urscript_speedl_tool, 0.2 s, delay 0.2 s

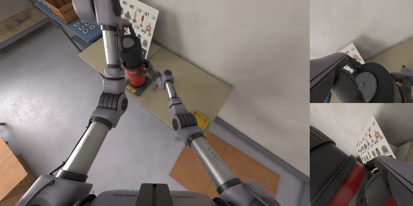R -119 583 490, -100 -1 9, 9 0 100, 96, tips 15 -20 119, 27 111 122, 5 111 124, -16 110 120, -40 103 102. L -143 392 488, 1 100 3, -42 3 -91, 96, tips 16 11 123, 26 -105 125, 5 -107 125, -11 -40 66, -27 -38 60. Base. Camera 789, 0 94 35, 100 0 0

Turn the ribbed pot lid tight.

speedl(in_tool([0.001, -0.001, -0.002, -0.11, -0.03, -0.03]), a=5) # right
rq_move(0) # right
set_thumb([0.000, 0.000, 0.000]) # right
set_index([0.000, 0.000, 0.000]) # right
set_middle([0.000, 0.000, 0.000]) # right
set_ring([0.000, 0.000, 0.000]) # right
set_little([0.000, 0.000, 0.000]) # right
speedl(in_tool([0.006, -0.004, 0.000, 0.03, -0.01, 0.13]), a=5) # left
rq_move(0) # left
set_thumb([-0.006, -0.006, -0.002]) # left
set_index([0.000, 0.000, 0.000]) # left
set_middle([0.000, 0.000, 0.000]) # left
set_ring([0.000, 0.000, 0.000]) # left
set_little([0.000, 0.000, 0.000]) # left
set_base([0.000, 0.000, 0.00])
